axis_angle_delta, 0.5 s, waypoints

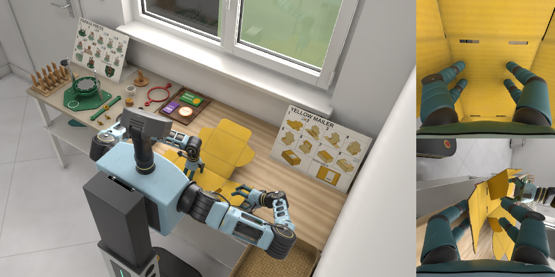R 384 -226 81, 1 83 -56, 1 56 83, 50, tips 19 -33 131, 19 33 131, -19 33 131, -19 -33 131. L 413 47 17, 0 0 -100, 100 0 0, 68, tips 18 42 132, 19 -42 131, -19 -43 131, -19 43 132. Base. Camera -531 -607 1492, 59 36 -72, 55 -84 3

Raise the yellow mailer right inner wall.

right position: 1.1 5.4 4.8; rotation: 1.00 -0.03 0.00 11.0; gripper: 5.0; thumb: 0.0 0.1 0.0; index: 0.0 0.0 0.0; middle: 0.0 0.0 0.0; ring: 0.0 0.1 0.0
left position: -0.1 0.1 -0.7; rotation: 0.15 0.82 0.55 0.4; gripper: 7.0; thumb: 0.1 0.1 0.0; index: 0.0 0.0 0.1; middle: 0.0 0.0 0.1; ring: 0.0 -0.1 -0.1
base: 0.0 0.0 0.0
